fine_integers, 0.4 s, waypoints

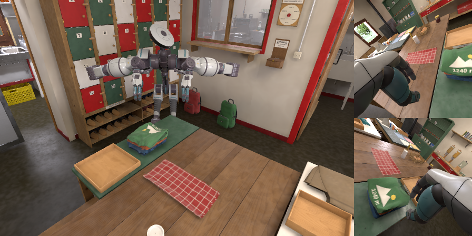R 717 -136 297, 13 0 -99, 99 -1 13, 34, tips 21 31 153, 30 85 155, 6 86 154. L 716 197 295, 13 0 -99, -99 1 -13, 35, tips 21 -31 153, 30 -86 154, 6 -86 155. Base. Camera 2038 151 902, -86 -1 -51, -2 100 2
71693,-13583,29726,21636,21411,1351,3443,2148,3066,15314,2981,8540,15484,552,8558,15429,71642,19738,29502,-21429,21579,-1415,3477,2134,-3052,15310,2965,-8559,15449,563,-8580,15476,0,0,0

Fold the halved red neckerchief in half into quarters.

71718,-13572,29709,21636,21413,1357,3483,2136,3076,15313,2986,8604,15475,556,8576,15496,71638,19756,29497,-21431,21579,-1406,3474,2103,-2991,15286,2966,-8601,15496,569,-8532,15489,1947,-6632,717
